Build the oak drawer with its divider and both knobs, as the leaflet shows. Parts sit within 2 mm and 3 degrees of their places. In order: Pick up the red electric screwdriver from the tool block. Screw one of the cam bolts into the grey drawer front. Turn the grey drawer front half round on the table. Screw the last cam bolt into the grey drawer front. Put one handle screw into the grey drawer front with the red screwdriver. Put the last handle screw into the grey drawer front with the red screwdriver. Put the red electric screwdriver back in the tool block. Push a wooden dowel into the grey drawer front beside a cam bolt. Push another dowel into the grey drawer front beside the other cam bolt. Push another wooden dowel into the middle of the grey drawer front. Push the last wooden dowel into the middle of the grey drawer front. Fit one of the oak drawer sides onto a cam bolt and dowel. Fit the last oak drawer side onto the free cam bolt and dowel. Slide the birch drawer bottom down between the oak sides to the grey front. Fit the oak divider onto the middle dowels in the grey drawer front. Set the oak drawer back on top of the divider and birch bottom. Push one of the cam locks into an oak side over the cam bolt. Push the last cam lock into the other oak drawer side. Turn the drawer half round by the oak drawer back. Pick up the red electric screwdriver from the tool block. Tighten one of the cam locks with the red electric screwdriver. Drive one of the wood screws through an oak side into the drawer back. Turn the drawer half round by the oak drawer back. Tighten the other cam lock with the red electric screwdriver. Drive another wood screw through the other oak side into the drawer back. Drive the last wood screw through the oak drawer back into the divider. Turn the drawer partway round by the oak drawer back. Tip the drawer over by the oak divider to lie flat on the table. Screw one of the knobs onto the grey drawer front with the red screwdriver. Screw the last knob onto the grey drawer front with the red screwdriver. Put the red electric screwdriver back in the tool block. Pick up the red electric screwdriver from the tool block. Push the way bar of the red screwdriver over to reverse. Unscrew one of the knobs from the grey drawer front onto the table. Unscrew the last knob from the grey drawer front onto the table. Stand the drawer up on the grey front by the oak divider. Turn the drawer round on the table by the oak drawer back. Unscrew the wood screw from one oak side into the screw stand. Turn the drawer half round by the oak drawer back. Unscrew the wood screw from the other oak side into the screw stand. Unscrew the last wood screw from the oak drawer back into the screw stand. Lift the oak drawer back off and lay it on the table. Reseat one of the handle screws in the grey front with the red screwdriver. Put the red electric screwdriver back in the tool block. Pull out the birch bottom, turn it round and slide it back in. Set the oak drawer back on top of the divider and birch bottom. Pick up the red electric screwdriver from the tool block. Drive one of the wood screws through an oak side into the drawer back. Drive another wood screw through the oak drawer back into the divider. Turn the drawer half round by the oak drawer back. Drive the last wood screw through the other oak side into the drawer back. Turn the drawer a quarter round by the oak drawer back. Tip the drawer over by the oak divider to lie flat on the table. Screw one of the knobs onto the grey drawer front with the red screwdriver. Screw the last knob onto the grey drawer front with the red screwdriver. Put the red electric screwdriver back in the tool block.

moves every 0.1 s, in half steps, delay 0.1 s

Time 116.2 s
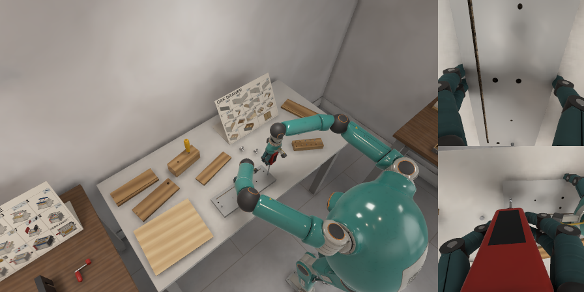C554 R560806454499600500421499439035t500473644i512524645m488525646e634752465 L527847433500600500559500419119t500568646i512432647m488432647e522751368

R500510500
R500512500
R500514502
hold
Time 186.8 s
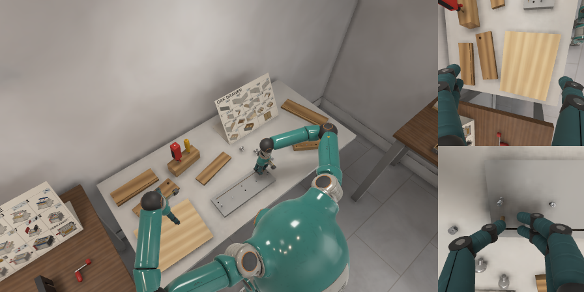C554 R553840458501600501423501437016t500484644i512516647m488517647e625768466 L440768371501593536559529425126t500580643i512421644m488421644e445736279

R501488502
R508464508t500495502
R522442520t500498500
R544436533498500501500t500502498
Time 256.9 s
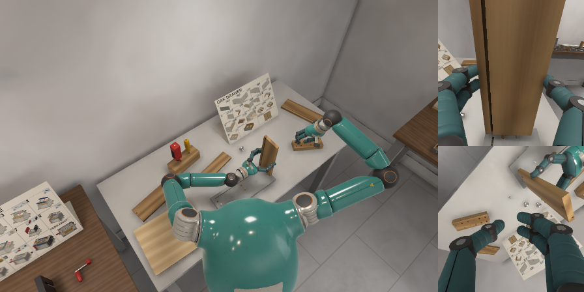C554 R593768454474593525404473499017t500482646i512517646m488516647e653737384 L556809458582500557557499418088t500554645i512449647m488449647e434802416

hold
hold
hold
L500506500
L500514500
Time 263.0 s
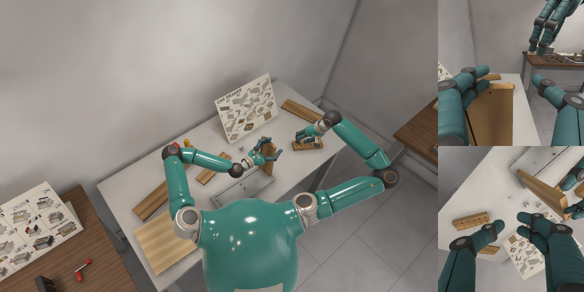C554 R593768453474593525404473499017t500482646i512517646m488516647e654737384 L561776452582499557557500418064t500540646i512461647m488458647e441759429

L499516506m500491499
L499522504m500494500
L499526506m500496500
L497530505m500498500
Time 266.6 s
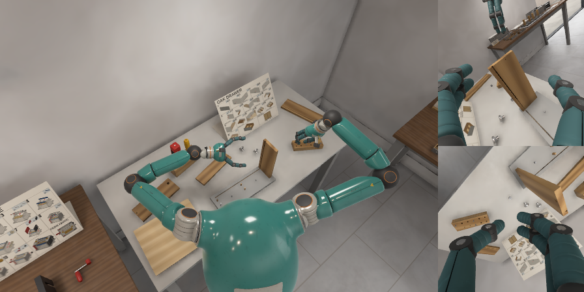C554 R593768453473593525404473499017t500482646i512517646m488516647e654737384 L520777444598518510499553415112t500565646i512436647m488436646e399775401

L392524481530544528500e477502466
L392526479530544528500e481488475
L392532479532544530500e484480480
L394534479532544532500e487476485
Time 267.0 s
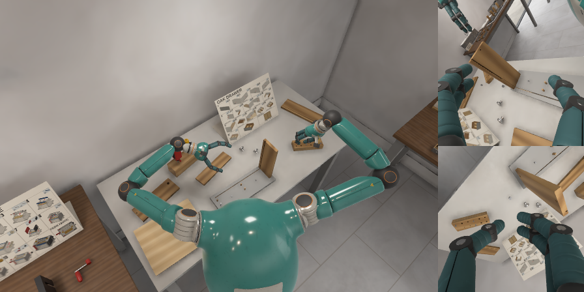C554 R593768453473593525404473499017t500482646i512517646m488516647e654737384 L496784440591539488463567435112t500565646i512436647m488436646e394777393

L396538478532544532500e489476485
L396542478530544530500e489478485
L396540480530542530500e488476483
L400546479530542530500e487480478
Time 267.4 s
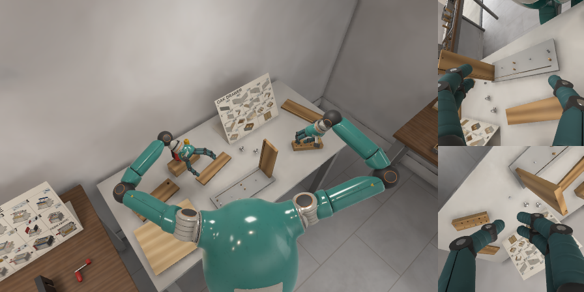C554 R593768454473593525404473499017t500482646i512517646m488516647e654737384 L473792435574562474433567468112t500565646i512436647m488436646e391772388

R500498500 L402546479530542530500e486474474
L400548479530540530500e483468465
L400554479530540530500e482472461
L403554477530540530500
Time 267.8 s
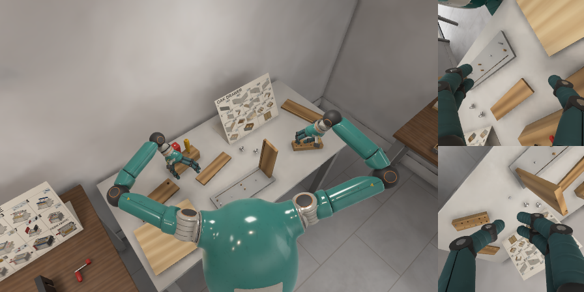C554 R593768454473593525404473499017t500482646i512517646m488516647e654737384 L451803430550582472416553505112t500565646i512436647m488436646e388766382

L405556478529538527500
L405554478529538527500
L405560478529538527500
L407560478529538527500
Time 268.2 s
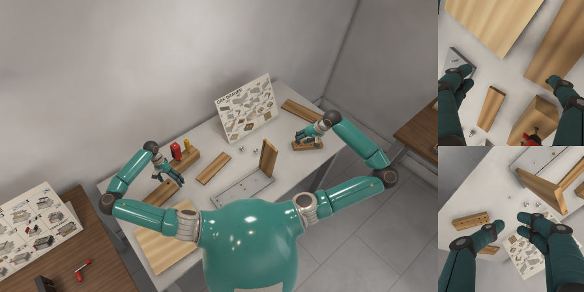C554 R593768453473593525404473499017t500482646i512517646m488516647e653737384 L429816426525595480413531539112t500565646i512436647m488436646e384761371

L410558479527538527500
L419552479525534524500
L438540483520526519500
L461524491512516511500
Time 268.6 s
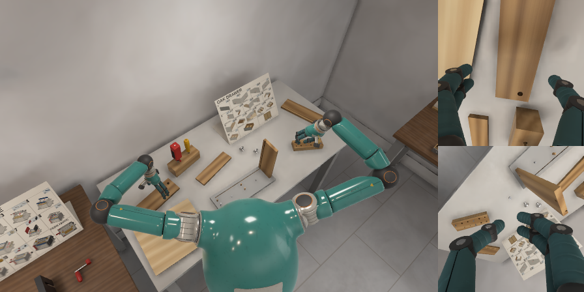C554 R593768454473593525404473499017t500482646i512517646m488516647e653737384 L412827422506600494422508562112t500565646i512436647m488436646e383751358

L481512495505508505500
L494504499
hold
hold
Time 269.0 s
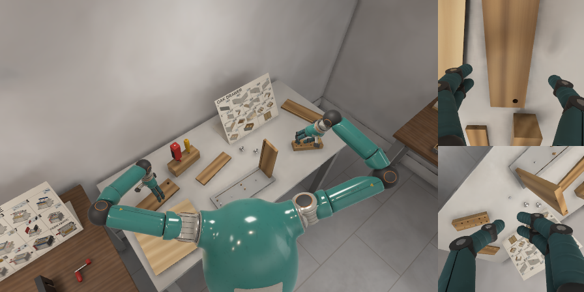C554 R593768454474593525404473499017t500482646i512517646m488516647e653737384 L406830421500600500427500568112t500565646i512436647m488436646e383747355

L502516500502498500500t500498500i500501500m500502501
L502534499t500495500i500503500m500505501
L501552494t500499500i500501500m500501501
L501560494500500498500t500495501i500504501m500505501
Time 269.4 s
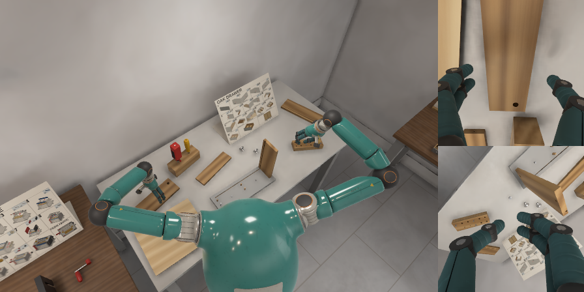C554 R593768453474593525404473499017t500482646i512517646m488516647e653737384 L407835421500600500426499567107t500562646i512438647m488438647e383749355

L501556496t500502500i500499500m500499500
L500544498
L500532498t500503499i500498499
L500520500
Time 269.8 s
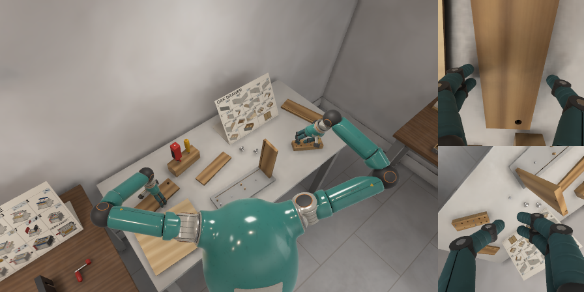C554 R593768454473593525404473499017t500482646i512517646m488516647e653737384 L407846420501600500426500567107t500563646i512438647m488439647e382755357

L500510500
hold
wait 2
Lt500490500i500509500m500507500
Lt500486500i500512500m500511500
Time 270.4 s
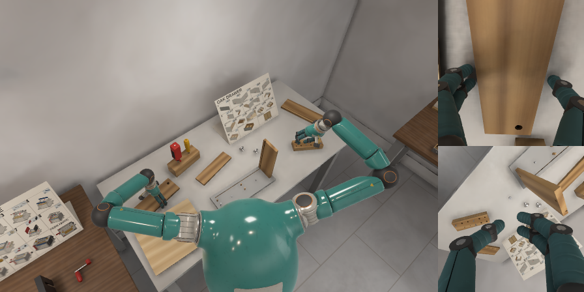C554 R593768453474593525404473499017t500482646i512517646m488516647e653737384 L407848420501600501426500567109t500564645i512437647m488438647e382757357

Li500512500m500511500
Lt500496500i500505500m500511500
Lt500497502i500508501m500505501
Lt500475500i500523500m500519501
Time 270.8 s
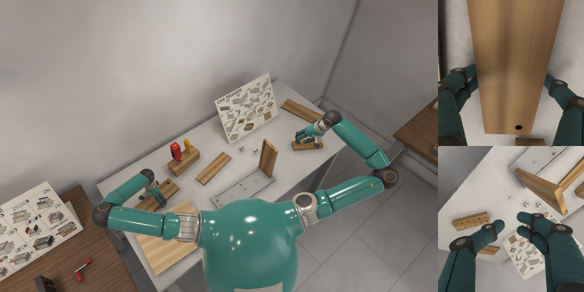C554 R593768453474593525404473499017t500482646i512517646m488516647e653737384 L407848420501600500426500567092t500555645i512446646m488446647e382757357

Lt500455493i500536496m500533497
Lt500450489i500539494m500537495
Lt500449487i500543492m500541493
Lt500448486i500544492
Lt500449486
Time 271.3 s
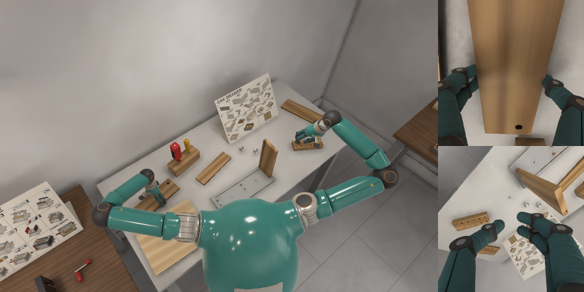C554 R593768453474593525404473499017t500482646i512517646m488516647e653737384 L407848420501600501426500567088t500553646i512448647m488448647e382757357

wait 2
L500490500
L500478500
L500460502
L502448500
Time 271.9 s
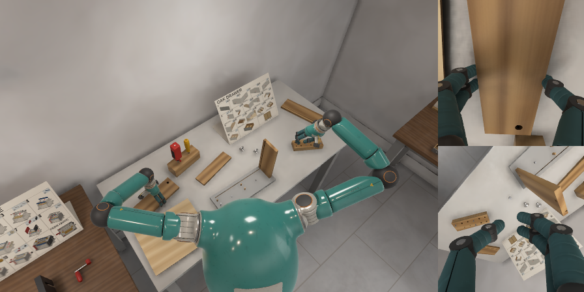C554 R593768454474593525404473499017t500482646i512517646m488516647e653737384 L407845420501600500426500567088t500553646i512448647m488448647e382756357

L500452502
L500468500
hold
hold
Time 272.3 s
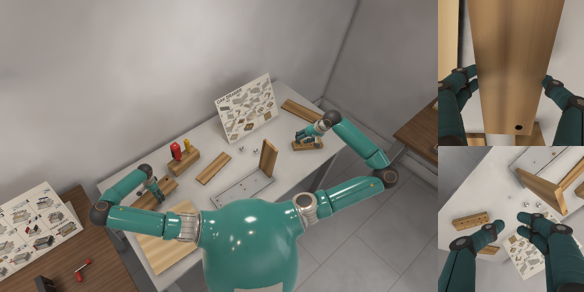C554 R593768454474593525404473499017t500482646i512517646m488516647e653737384 L407837420500600501426500567088t500553646i512448647m488448647e383750355

L500498500
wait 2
B494503500
B484508500
B472514501
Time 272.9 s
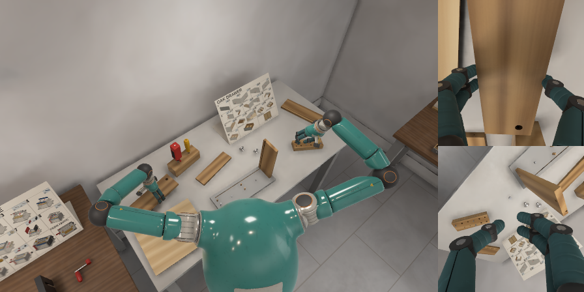C554 R593768453473593525404473499017t500482646i512517646m488516647e653737384 L407837420500600500426500567088t500553646i512448647m488448647e382749354

B462519501
B454524501
B448527501
B445528501
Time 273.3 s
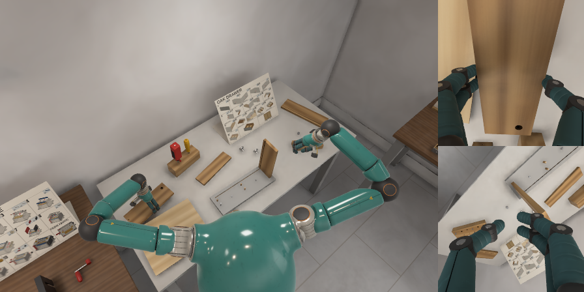C554 R587768437473593525404473498017t500482646i512517646m488516647e647737368 L401837404500600500426500567088t500553646i512448647m488448647e376749338

B443529501
B443529501
B447527501
Lm500543493 B454524501
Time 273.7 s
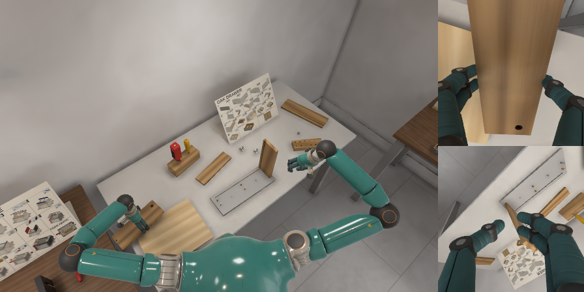C554 R578768415473593525404473498017t500482646i512517646m488516647e638737343 L392837381500600500426500567088t500553646i512448647m488448647e367750312

L489502493497496503500 B461520502
L488504489 B470515502
L497502495t500517504i500488503m500490502 B481510501
L503502505t500540510i500467506m500469505
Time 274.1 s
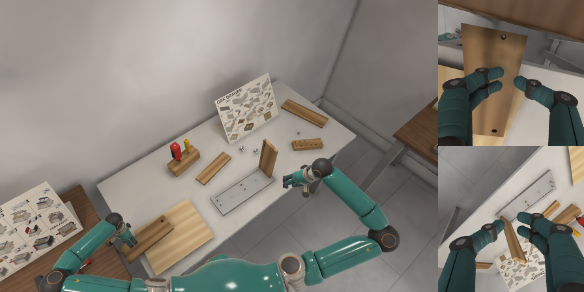C554 R570768395473593525404473498017t500482646i512517646m488516647e631737325 L384837360500600501426500567014t500512638i512482642m488480643e360749293

L503500507i500469505 B504498500
hold
L501500504500502500500t500506500
hold
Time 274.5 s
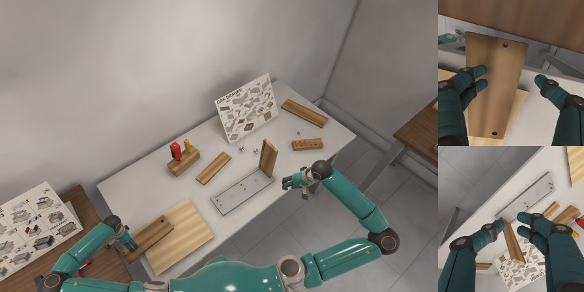C554 R569768392473593525404473498017t500482646i512517646m488516647e630737324 L383837357500600501425500566069t500544645i512457647m488457647e360749292

hold
L500500500
hold
hold
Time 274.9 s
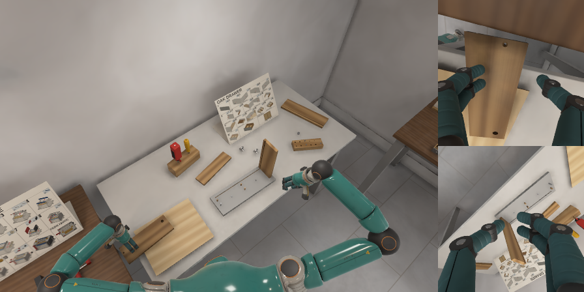C554 R569768392473593525404473498017t500482646i512517646m488516647e630737324 L383837358500600501426500567076t500547645i512454647m488454647e360749292

hold
hold
hold
hold
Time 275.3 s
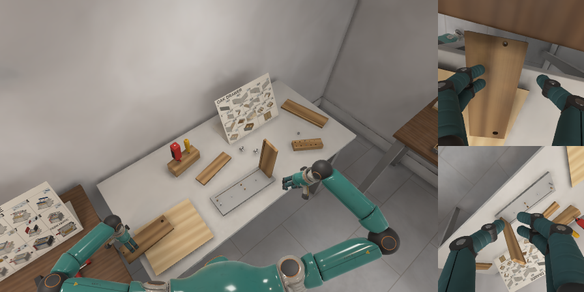C554 R569768393473593525404473498017t500482646i512517646m488516647e630737324 L383837358500600501426500567076t500547645i512454647m488454647e360749292

hold
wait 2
L511492507495494495500
L525482514488484489500
L547470527479472483500
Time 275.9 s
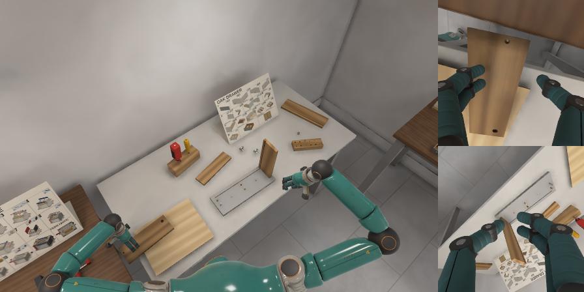C554 R570768393473593525404473498017t500482646i512517646m488516647e630737324 L384836358502600500425501566076t500547645i512454647m488454647e360750292

L563458537472464477500
L574452544468458472500
L576452544466456469500
L576454543468456470500
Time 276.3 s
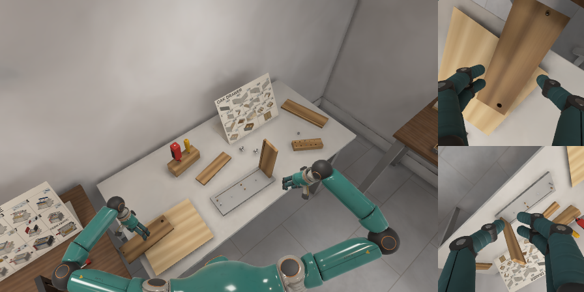C554 R569768393473593525404473498017t500482646i512517646m488516647e630737324 L399826366524595481412529538076t500547645i512454647m488454647e360764304

L575456540468456472500
L575460540468456472500e521526552
L576462543466454469500
L576466543466454469500
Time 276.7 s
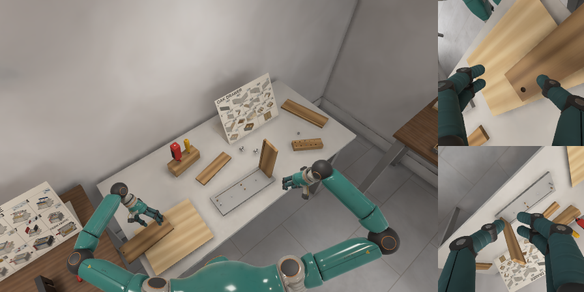C554 R570768393473593525404473498017t500482646i512517646m488516647e630737324 L416816374551581472415553499076t500547645i512454647m488454647e364772318

L577468541466454469500
L577472541468454470500
L579474539468454468500
L579478539467454468500e509526506
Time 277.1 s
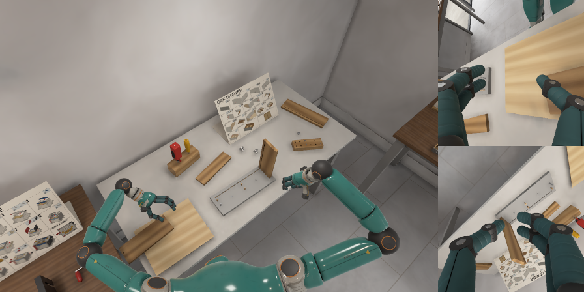C554 R569768393473593525404473498017t500482646i512517646m488516647e630737324 L434809383577559475436565458076t500547645i512454647m488454647e368778325

L577482539466454469500
L579486539466454469500
L580490537468454470500
L580492535468454470500
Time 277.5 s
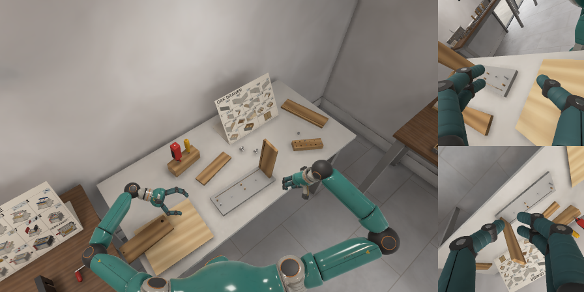C554 R570768393473593525404473498017t500482646i512517646m488516647e630737324 L452804392593535492471560425076t500547645i512454647m488454647e370785326

L580494535468454470500e513554489
L578498535468454470500
L578500535468454470500
L580502535468456470500e524546504
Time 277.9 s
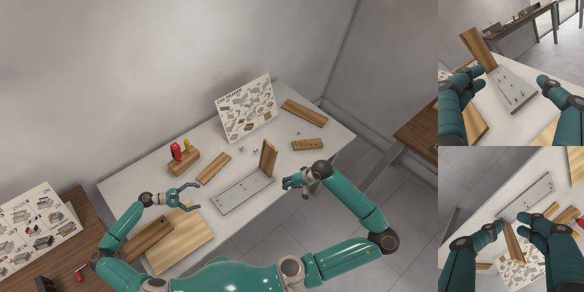C554 R570768393473593524404473498017t500482646i512517646m488516647e630738324 L467803400597517515506544410076t500547645i512454647m488454647e373795325

L582504536468454470500e529538515
L580502535470456472500e526512529
L575500532471458473500
L556502523478468478500
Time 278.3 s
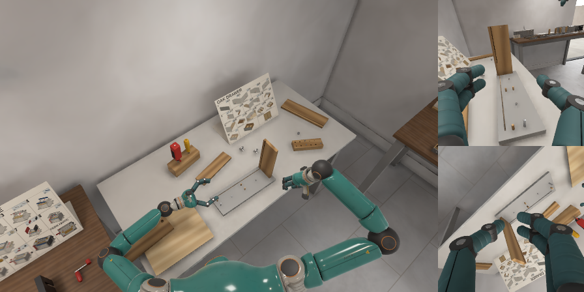C554 R570768393473593525404473498017t500482646i512517646m488516647e630738324 L486803409588502547546512412076t500547645i512454647m488454647e379802328

L534504514486480489500
L515502508493490494500
hold
hold
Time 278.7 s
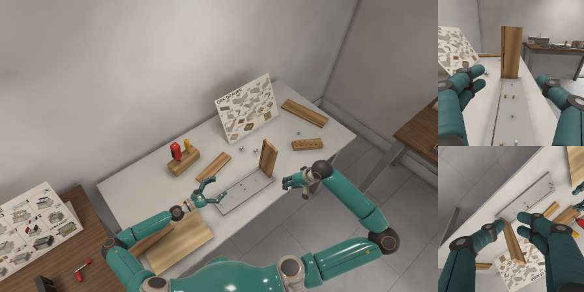C554 R570768393473593525404473498017t500482646i512517646m488516647e630737324 L492803412582500558558499418076t500547645i512454647m488454647e382798336

hold
L497492497503504503500t500504500i500495500m500496500
L489486493507508506500t500513500i500487500m500488500
L474490488514518511500t500517500i500483500m500483500
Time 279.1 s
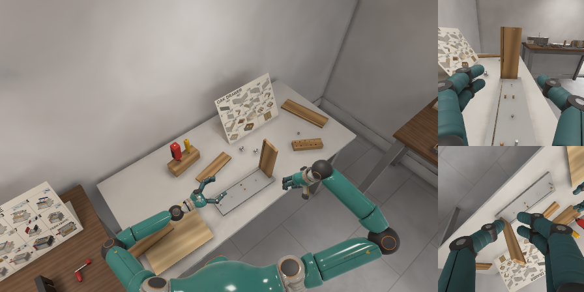C554 R570768393473593525404473498017t500482646i512517646m488516647e630737324 L492802412583500556556502417080t500549645i512452647m488452647e382798336

L459498480523528518500e491540459
L446510475529538523500e494544455
L437514471535544527500
L435516470535546527500
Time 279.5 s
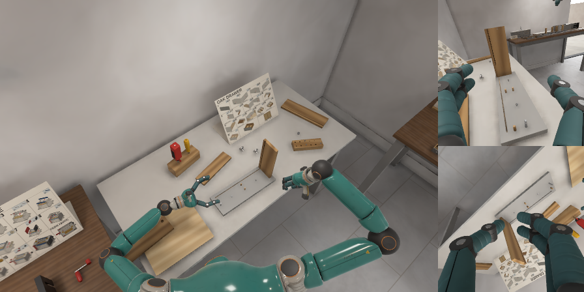C554 R569768393473593525404473498017t500482646i512517646m488516647e630737324 L484802408591503541539520410109t500564646i512437647m488437647e380803328

L437518469535546527500t500501500
L439516469535546527500
L439516469535546527500
L439516471534546529500
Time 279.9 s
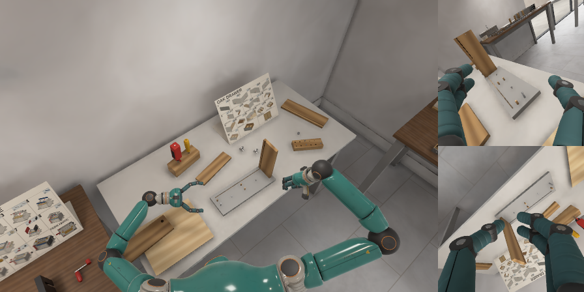C554 R570768393473593525404473498017t500482646i512517646m488516647e630737324 L468806400598517508497551414111t500565645i512437647m488437647e379803327

L439516471534544529500e493460523
L439516469532546528500e493458521
L440516467534546529500e493462519
L440516467535546527500e495464513
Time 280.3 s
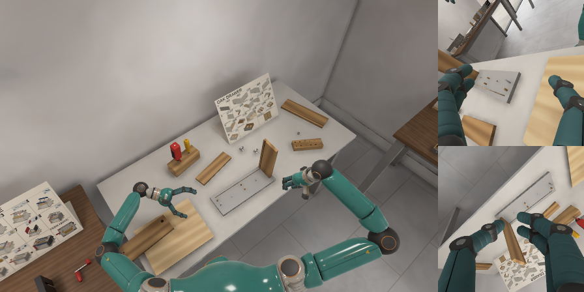C554 R569768393473593525404473498017t500482646i512517646m488516647e630738324 L455810393591538483460567437111t500565645i512437647m488437647e378796331

L440516467535546527500
L442514468534544529500
L442518466534546529500
L442516468534546529500
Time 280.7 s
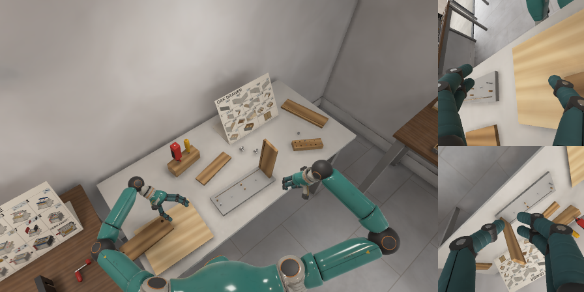C554 R570768393473593525404473498017t500482646i512517646m488516647e630737324 L442815385572562469431567473111t500565645i512437647m488437647e376789333

L442516468534544529500
L442514466535544527500
L441514464535546527500
L442516466535544527500
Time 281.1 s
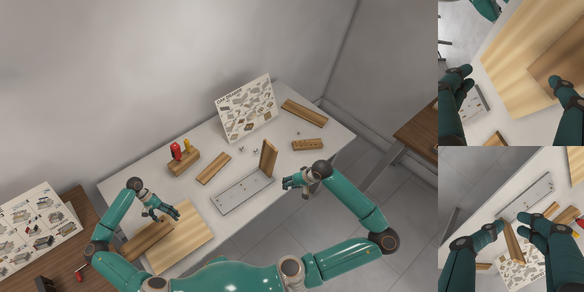C554 R569768393473593525404473498017t500482646i512517646m488516647e630737324 L429818378547583468417553516111t500565645i512437647m488437647e372783329

L442518466533544526500
L443518464532544528500e469462450
L443516462534544529500
L445516464533544526500
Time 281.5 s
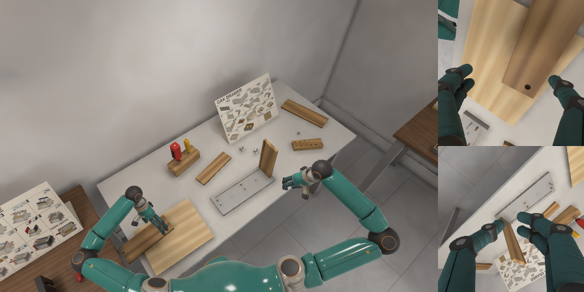C554 R569768393473593524404473498017t500482646i512517646m488516647e630737324 L415823371519596481420527554111t500565645i512437647m488436647e366777320

L450514468529540523500
L460512476523530518500
L475508484514518509500
L489504493507508504500
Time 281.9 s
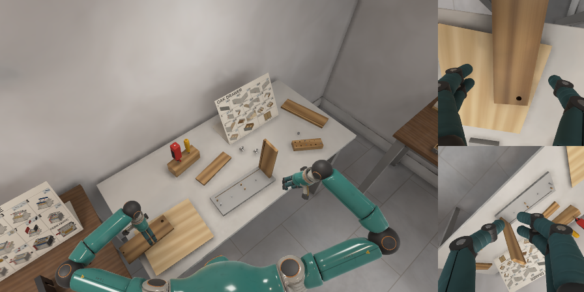C554 R569768393473593525404473498017t500482646i512517646m488516647e630737324 L406826365502600497434504575111t500565645i512437647m488436647e360768307

hold
hold
L500516500t500498500
L498534500t500494501i500503501m500503501
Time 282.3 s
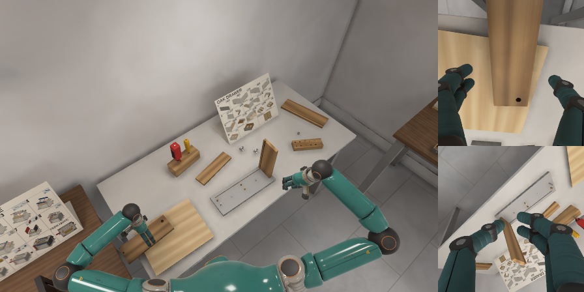C554 R570768393473593525404473498017t500482646i512517646m488516647e630737324 L404826365500600500436500577111t500565645i512437647m488436647e360766304

L496554501500498500500t500499500i500499500m500499500
L494562501500496502500t500494501i500504501m500504501
L496558501t500489501i500508501m500508501
L498546501t500484502i500512502m500513502
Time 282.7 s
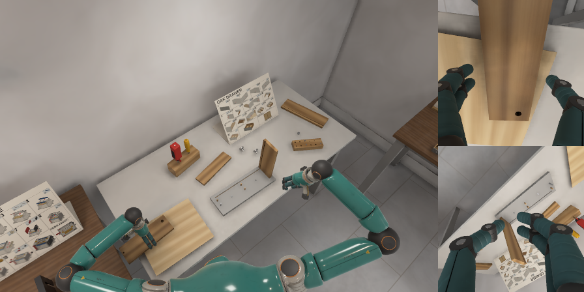C554 R569768393473593525404473498017t500482646i512517646m488516647e630737324 L403838365500600500435500576104t500560646i512439648m488438648e360771304

L500532500t500506499i500497499m500497499
L500520500
L500512498t500512498i500492498m500492498
Lt500505499i500496499m500497499
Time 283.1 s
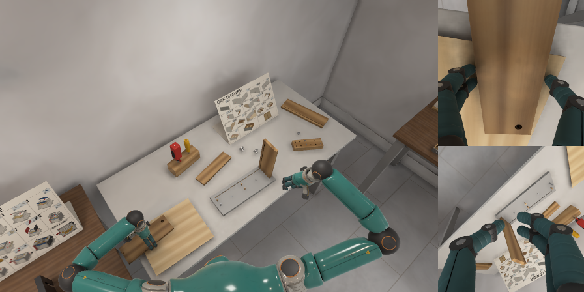C554 R570768393473593525404473498017t500482646i512517646m488516647e630737324 L403844365499600500435500576102t500560646i512441648m488441648e360775305

L500500500t500501500i500499500
Lt500499500
Lt500492500i500504500m500504500
Lt500487500i500511500m500512500
Li500511500m500512500
